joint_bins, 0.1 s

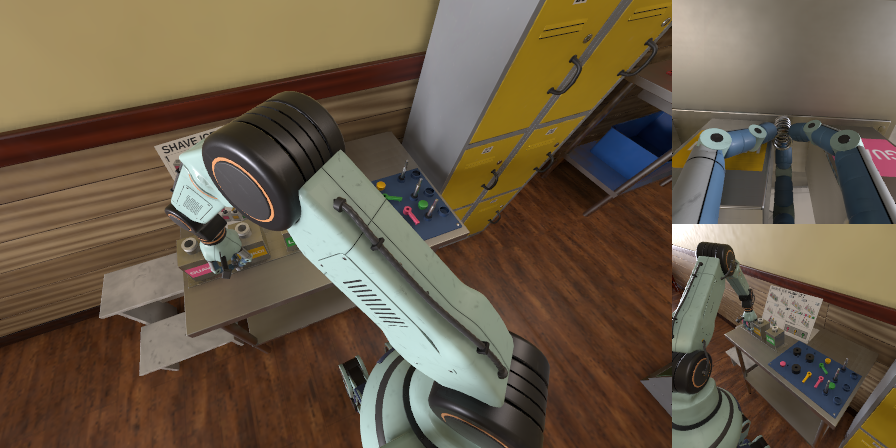R joints -37 42 90 -7 41 -21, 425 339 42, 0 1 -100, 45 89 1, 15, tips 0 -17 144, 13 7 144, -13 7 144. Torso joints 274. Base. Head -21 57. Camera 39 185 703, 51 -20 -84, -36 -93 0

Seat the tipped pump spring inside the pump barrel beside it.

127 122 128 129 134 128 1 128 128 128 128 128 128 128 128 128 128 128 128 128 128 128
